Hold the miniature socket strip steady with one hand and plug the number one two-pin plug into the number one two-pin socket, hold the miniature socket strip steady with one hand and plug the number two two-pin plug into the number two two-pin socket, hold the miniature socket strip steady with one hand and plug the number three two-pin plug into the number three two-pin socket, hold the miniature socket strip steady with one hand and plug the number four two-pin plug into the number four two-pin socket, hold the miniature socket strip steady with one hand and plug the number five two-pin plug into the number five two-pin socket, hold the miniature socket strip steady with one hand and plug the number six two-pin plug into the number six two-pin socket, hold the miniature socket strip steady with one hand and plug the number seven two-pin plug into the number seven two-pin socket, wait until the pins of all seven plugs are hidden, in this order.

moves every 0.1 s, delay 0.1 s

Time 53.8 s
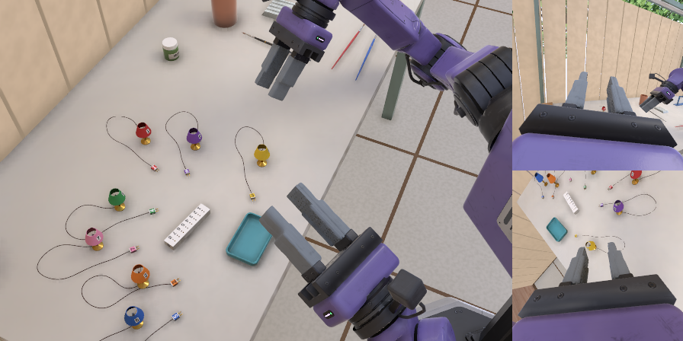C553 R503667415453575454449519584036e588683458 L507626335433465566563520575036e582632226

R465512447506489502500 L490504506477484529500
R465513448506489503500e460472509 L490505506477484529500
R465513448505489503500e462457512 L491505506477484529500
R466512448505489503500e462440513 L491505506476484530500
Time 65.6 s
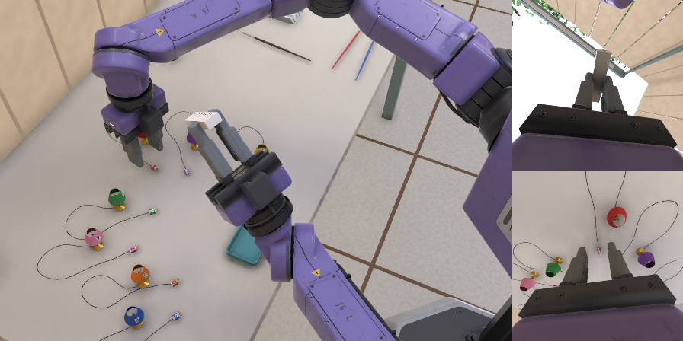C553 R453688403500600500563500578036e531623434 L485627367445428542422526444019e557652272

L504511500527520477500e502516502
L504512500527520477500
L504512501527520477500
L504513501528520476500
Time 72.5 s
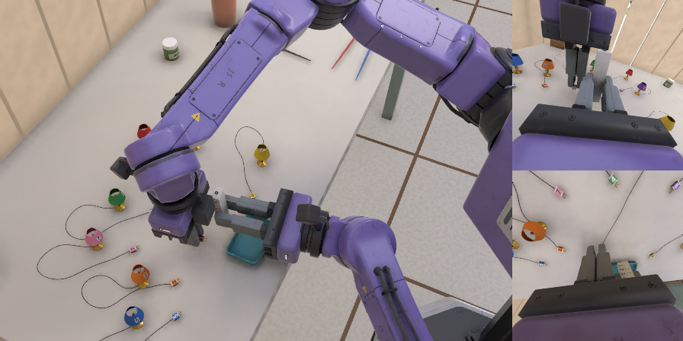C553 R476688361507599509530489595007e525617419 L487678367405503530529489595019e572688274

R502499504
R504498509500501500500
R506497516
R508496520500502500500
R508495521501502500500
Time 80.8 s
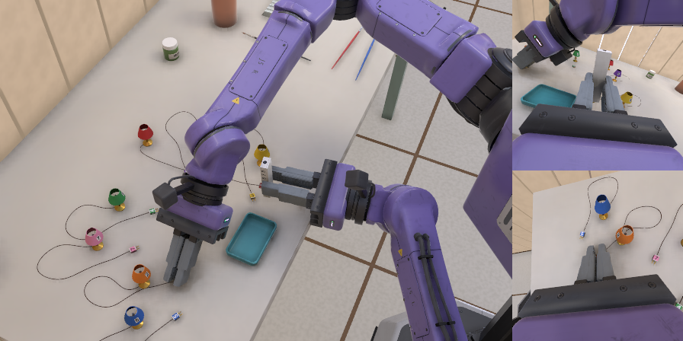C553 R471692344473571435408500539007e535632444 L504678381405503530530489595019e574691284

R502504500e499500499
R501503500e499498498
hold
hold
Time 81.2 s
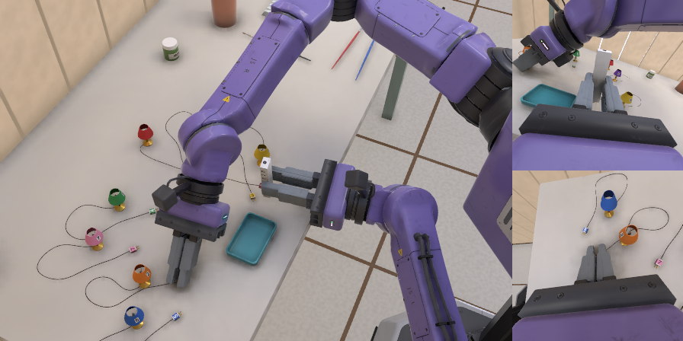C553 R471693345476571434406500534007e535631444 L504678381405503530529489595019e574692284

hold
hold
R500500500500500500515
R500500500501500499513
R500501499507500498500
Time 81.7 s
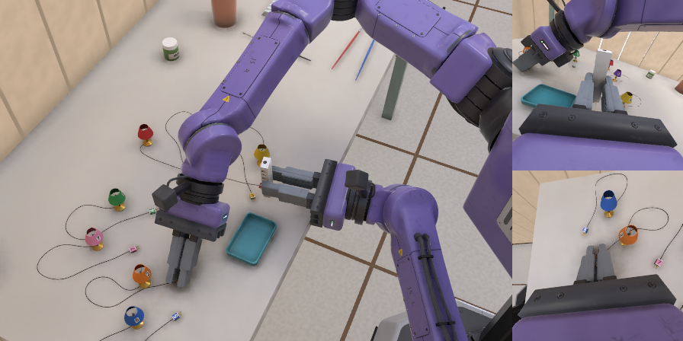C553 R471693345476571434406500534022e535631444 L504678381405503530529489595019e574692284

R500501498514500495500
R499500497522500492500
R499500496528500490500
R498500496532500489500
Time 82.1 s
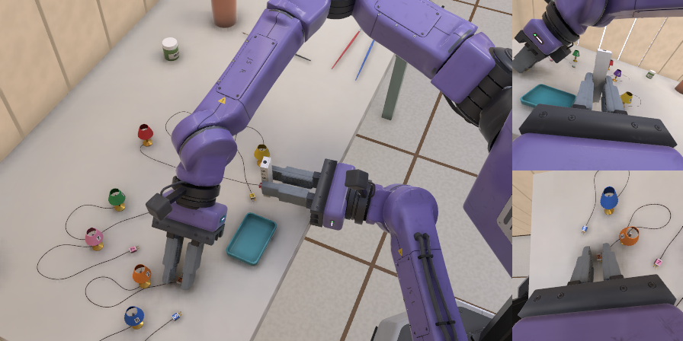C553 R471693344481583447406501534020e530624434 L504678381405503530529489595019e574692284

R499502497534500489500e479478439
R499503497534500489500e480491439
R500504497531500490500e480508446
R501503498522500493500e485513462
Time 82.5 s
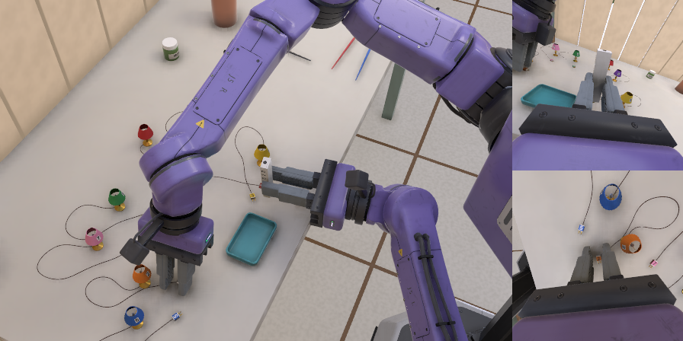C553 R471694343494598482406500534020e523619415 L504678381405503530529489595019e574691284

R501502499513500496500 L500500500500501500500
Re496508493
hold
hold
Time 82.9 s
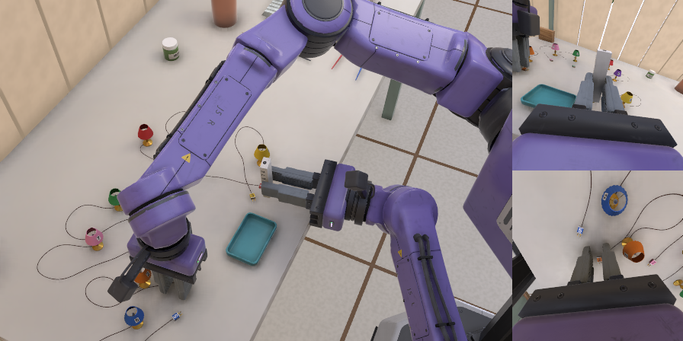C553 R471695343499600498406500534020e521622410 L504678381405503531530489595019e574691284

R500501500
hold
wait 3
R500501500
hold
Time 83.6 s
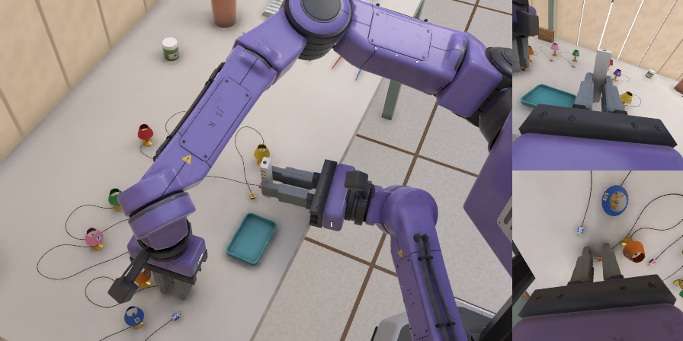C553 R471695343499600498406500534020e521622410 L504678381405503531530489595019e574691284

hold
hold
R500500500500500500480
hold
hold
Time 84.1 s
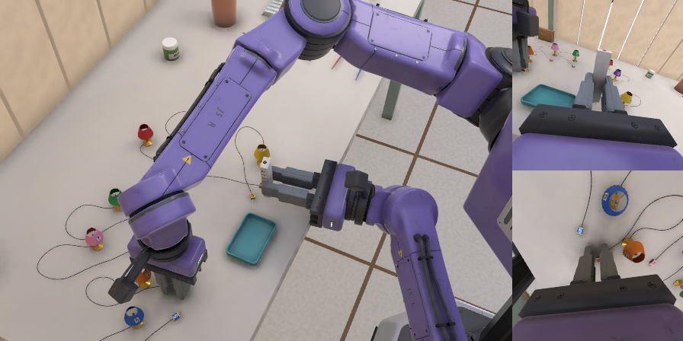C553 R471695343499600498406500534000e521622410 L504678381405503531530489595019e574691284

hold
hold
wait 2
R500499500
R500498500
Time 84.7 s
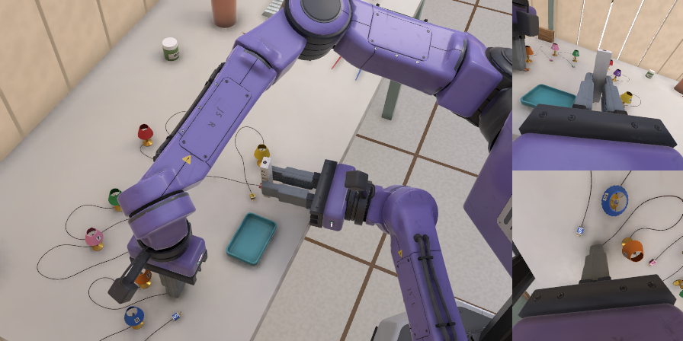C553 R471695343499600498406500534000e521622410 L504678381405503531530489595019e574691284

R500492500
R500486501500502500500
R501480503500506500500 L497500497
R501478506501512500500 L491500492
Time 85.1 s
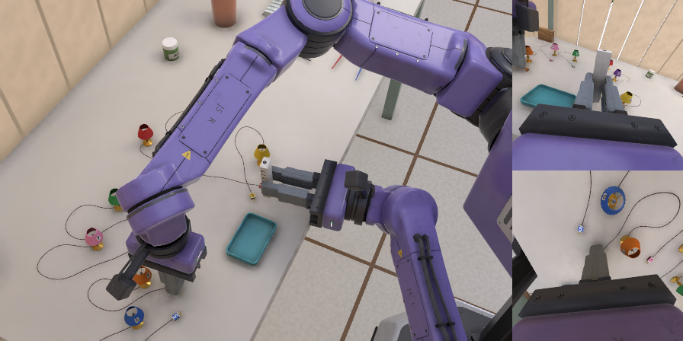C553 R471691343499600498407500536000e521621410 L504678381405503531530489595019e574691284

R501481510501521500500 L480500483
R501487513502529500500 L470500475
R501492515502535500500 L463500470e496495480
R502494516503537500500 L463499470e497495481
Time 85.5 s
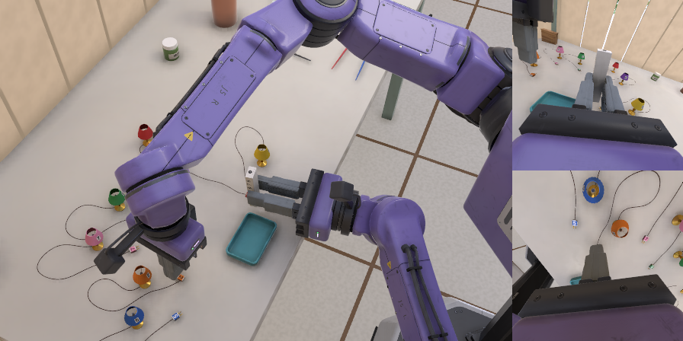C553 R471686347498600500422499562000e523618413 L495678374405503531530489595019e573690278

R501495517503538501500 L471500475
R502495517503539501500e505493507 L480500483
R502495517503539501500 L489500491
R502495517503539501500
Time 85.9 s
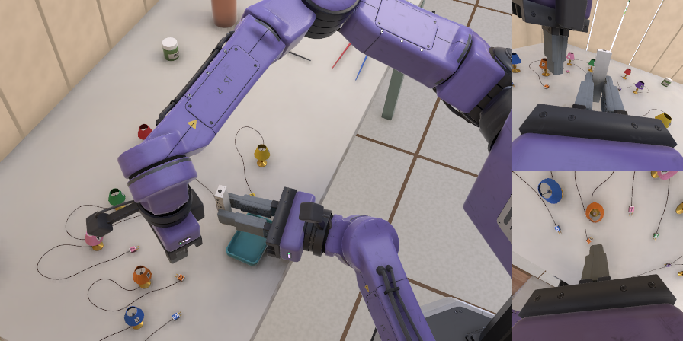C553 R472684353498600504457496590000e524617416 L487678368405503531530489595019e572689274

R502495518503539500500
R502495518503538500500
R502495517502537501500
R504496515502535501500
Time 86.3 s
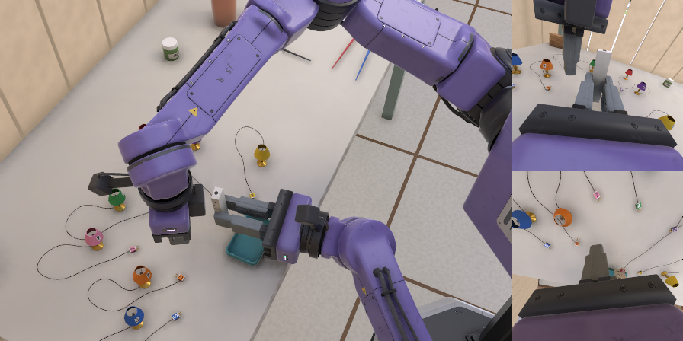C553 R472683359500600507501493600000e526616419 L487678367405503531530489595019e572689274

R507500511502530501500
R509504507502522500500e503498505
R510506503501513500500
R509506501
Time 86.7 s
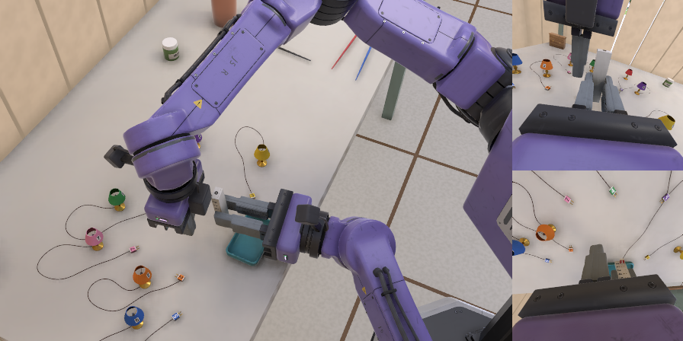C553 R475683362502600509530491595000e527616421 L487678367405503531530489595019e572689274

hold
L501499500
hold
R500500499
hold
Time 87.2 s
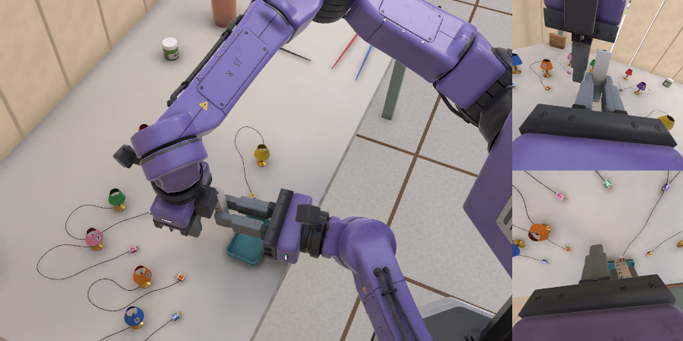C553 R476684362502600509532491594000e527616422 L487678367405503531530489595019e572689274

hold
R500500499500495500520
R500500498500489500500
R500500496501479500500
R499500495501471500500 L500500500
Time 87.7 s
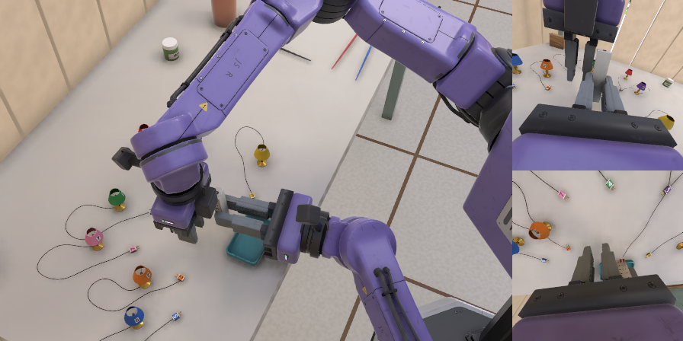C553 R476684362501600509525491596020e527616422 L487678367405503531530489595019e572689274

R499500493500464500500 L498500501
R499500493500461500500 L495500504
R499500493500459500500 L490500509
R499499493500459500500 L486500513500499500500
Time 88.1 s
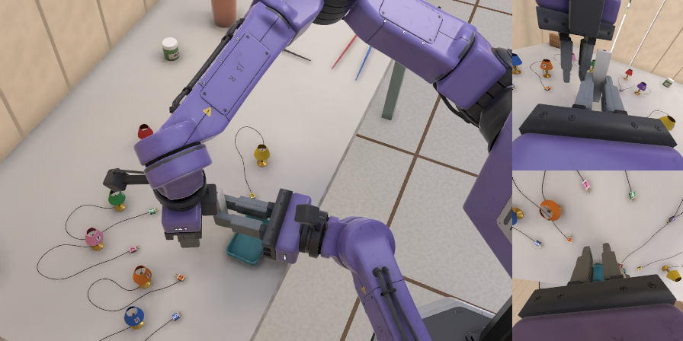C553 R476685359498600509483490598020e527616421 L486678368405503531530489595019e571688276

R499499492500459499500e501496498 L485500513
R499499492500459499500e501496498 L488500511
R499500492500458500500e501496498 L493500507
R499500492500458500500e500499500 L497500503
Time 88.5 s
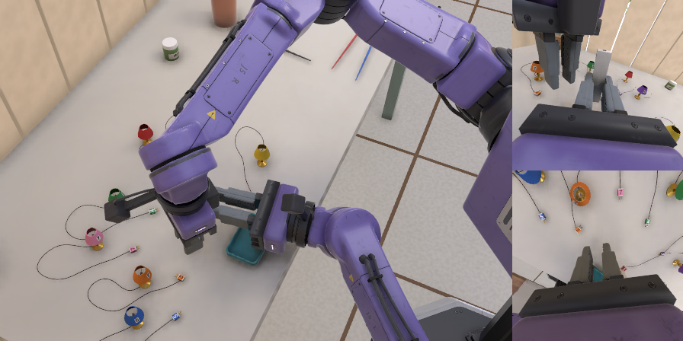C553 R475684357494600507439491579020e527614420 L481678372405503530529489595019e570686281

R499500492500458500500
R500500491500459500500
R500500491500459500500
R500500492500459500500
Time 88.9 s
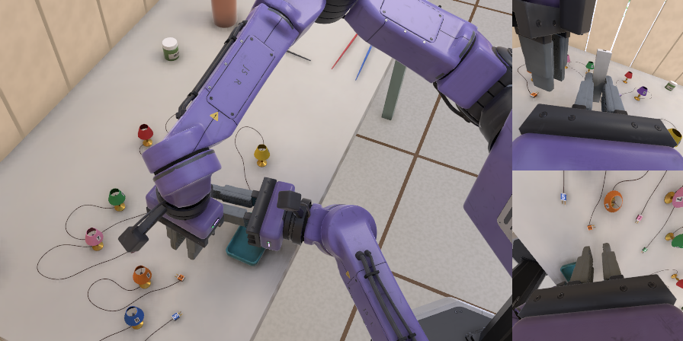C553 R475684354492600504409491540020e526615420 L481678373405503530529489595019e570686282

R499499492500459500500
R500499492500458500500
R500499491500458500500
R500500492500458499500e500499497
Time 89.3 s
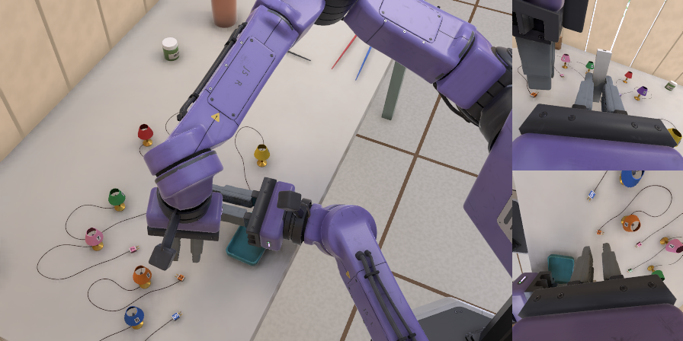C553 R475684351491600500401491492020e526616420 L481678373405503530529489595019e570686282

R500500492500459499500
R500500492500459500500
R500499492500459500500 L500499500
R500500492500459500500
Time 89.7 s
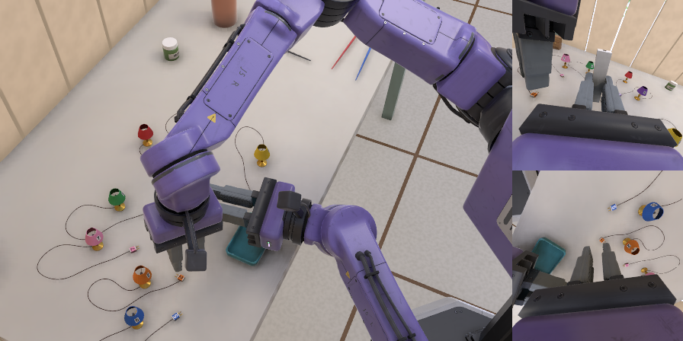C553 R475684348493600496416491446020e526616419 L481678373405503530529489595019e570686282

R500503493500463500500
R501507494500469500500
R501509496500479500500
R501509498500487500500
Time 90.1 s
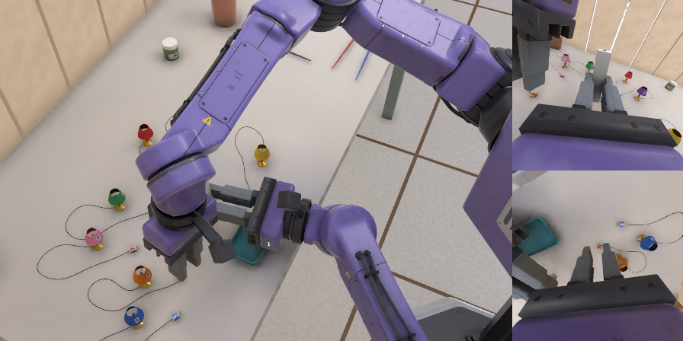C553 R475686346495600493446492416020e525617418 L480678373405503530529489595019e570686282

R500507499
hold
hold
hold
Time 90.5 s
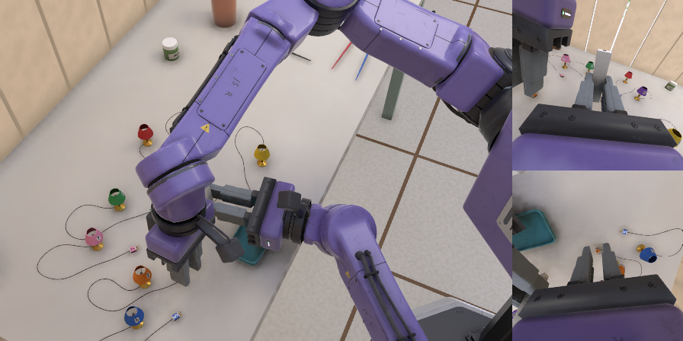C553 R475688346496600493453492412020e524618418 L480678373405503530529489595019e570686282

R500504500
R501508500
R501514500
R501516500500499500500
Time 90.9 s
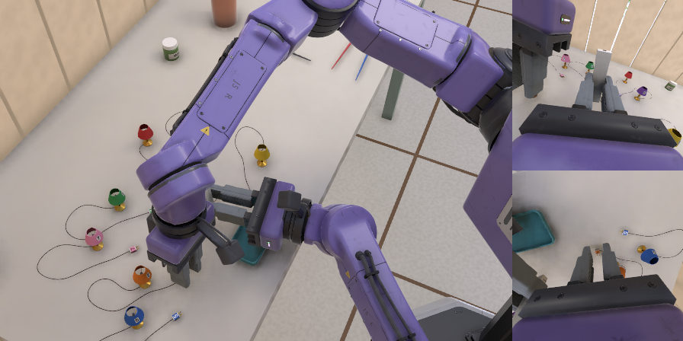C553 R475690346496600493453492412020e524619418 L481678373405503530529489595019e570686282

R500514500
R500510500
R501507500
R501505500
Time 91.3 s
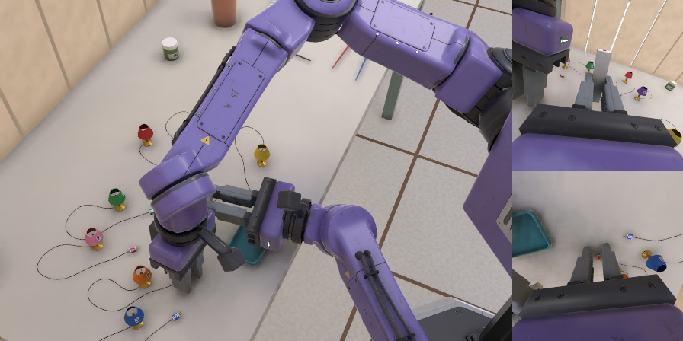C553 R475694346496600493453492412020e523621418 L480678373405503530529489595019e570686282

R500503500
hold
hold
hold
R500499500500500500480
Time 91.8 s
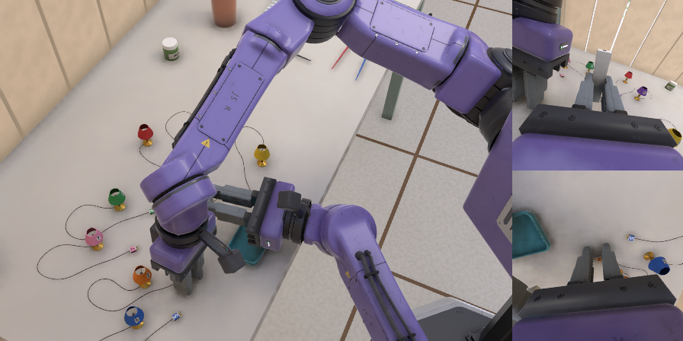C553 R475695346496600493453492412020e523621418 L480678373405503530529489595019e570686282

hold
hold
hold
hold
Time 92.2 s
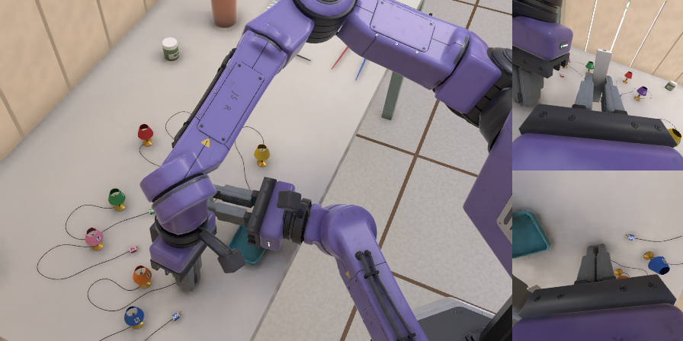C553 R475695346496600493453492412007e523621418 L481678373405503530529489595019e570686282

R501500500
hold
R500499500
R500496500
R500489500500501500500
R500481500500503500500e504490500
R500475502500510500500e505486500 L502500499
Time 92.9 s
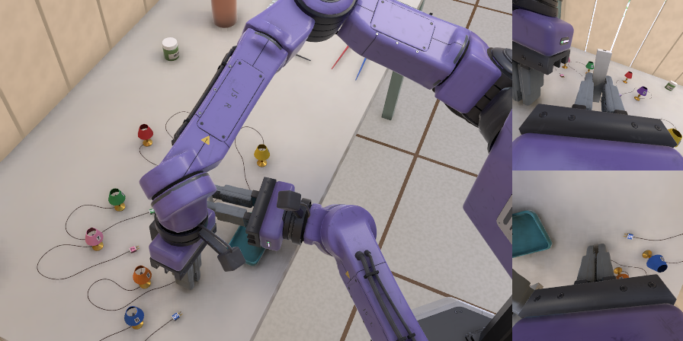C553 R475692346496600492452491413007e524620418 L480678373405503530529489595019e570686282

R499471503500518500500 L504499497
R499472505500527500500 L509500492
R498474506500535500500 L513500487
R498476507501539500500 L515500484
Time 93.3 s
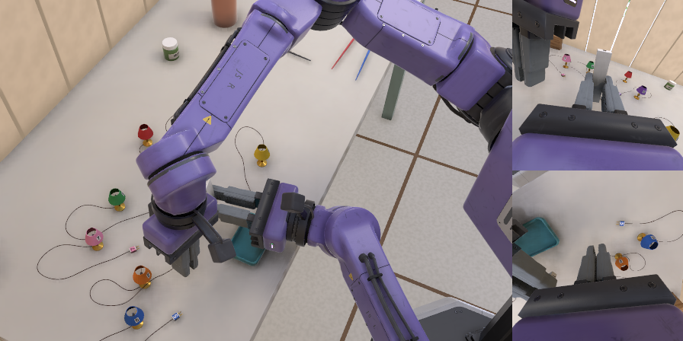C553 R475683348494600494430491429007e526615419 L483678371405503530529489595019e570687279

R498477508501541500500 L514500486
R498477508501541500500 L509500491
R498478509501541500500
R498481508501542500500
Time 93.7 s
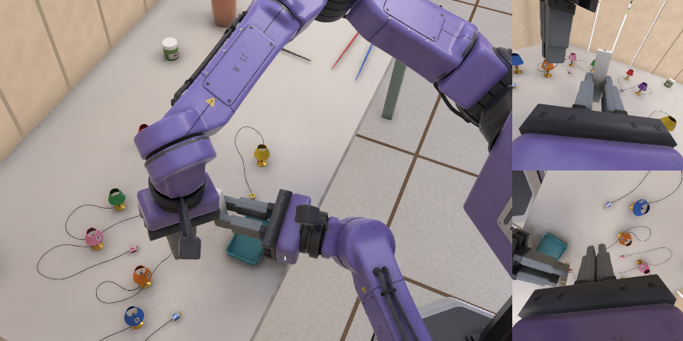C553 R474675350492600498405492470007e527612419 L487678367405503530529489595019e572688274

R498486508501542501500
R499491508501542501500
R499494508501541501500
R499496508501541500500
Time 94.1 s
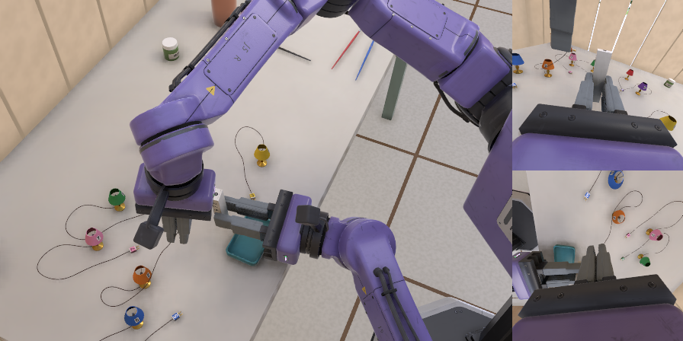C553 R473671353492600504402491519007e528610418 L487678367405503530529489595019e572688274

R499497508501541500500
R499498508501541500500
R499498508501541501500
R499501508501542501500
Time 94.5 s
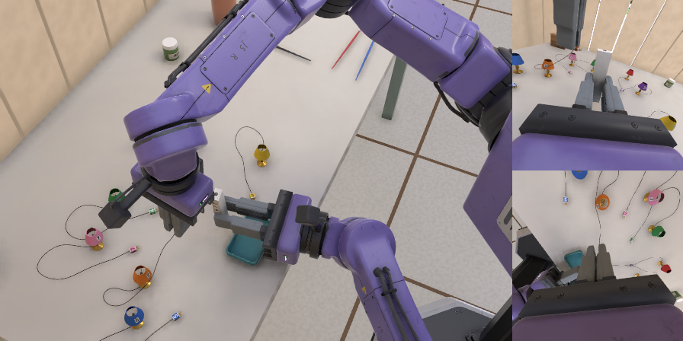C553 R473670356494600508423490563007e528610417 L486678367405503530529489595019e572688274

R500505508501542501500
R500510508501542500500
R500514508501541500500
R499516508501541500500
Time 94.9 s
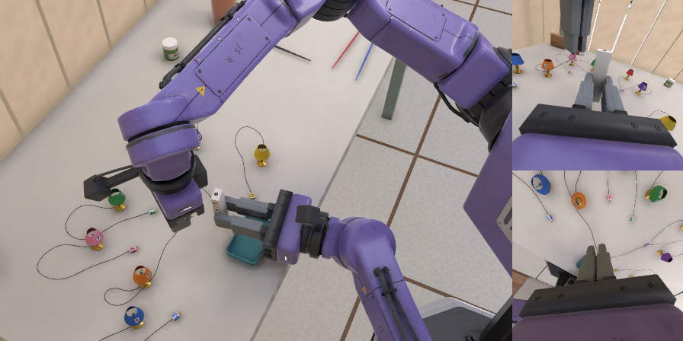C553 R473673359499599511462489592007e527612417 L487678367405503530529489595019e572688274

R499517507501541501500
R500517507500541501500
R502517506500539501500
R505517504500533500500
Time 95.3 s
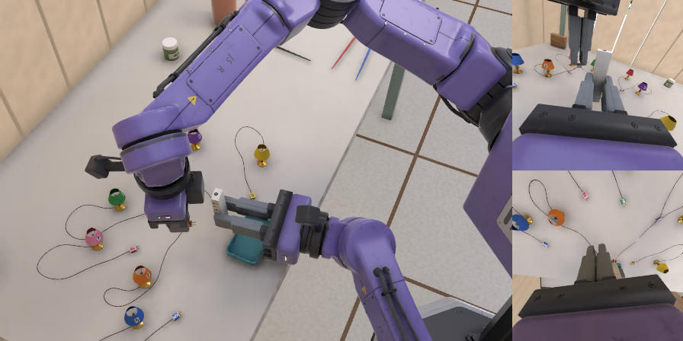C553 R473678361503599511509489599007e525616419 L486678367405503530529489595019e572688274

R508516503501525500500
R509513500501515500500
R508510499
R506505499e501499502
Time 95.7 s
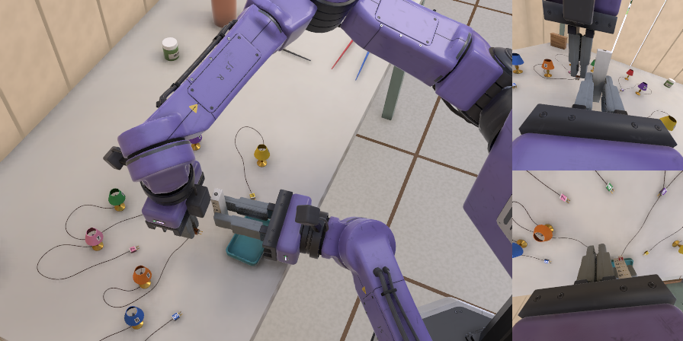C553 R476683361506599511531488594007e525619420 L486678367405503530529489595019e572688274

Re501498501
R501500500
hold
hold
R503499505499500500500
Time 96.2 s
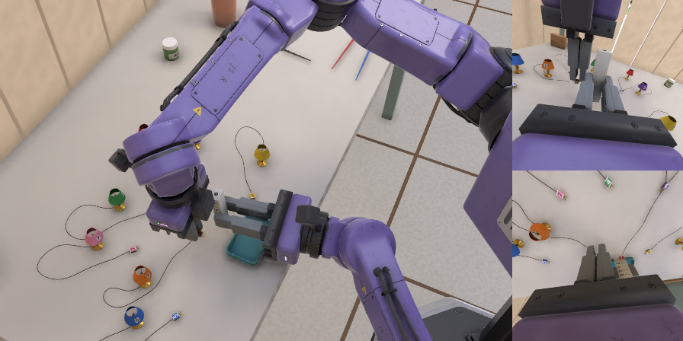C553 R476684361506599511532488594007e525618420 L486678367405503530529489595019e572688274

R505498512
R508497520499501499500
R510497524
R509498521
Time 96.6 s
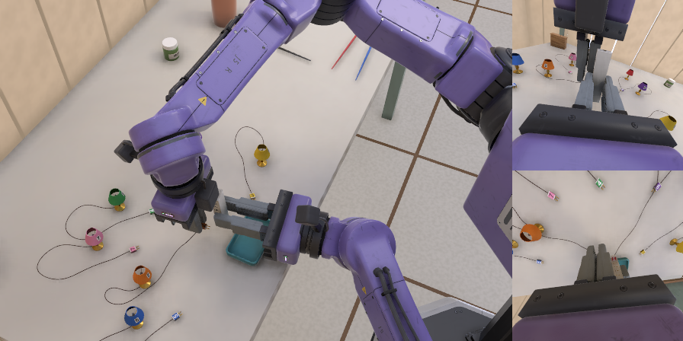C553 R478683367506599510532489594007e528618426 L487678367405503530529489595019e572688274

R507498515
hold
hold
hold
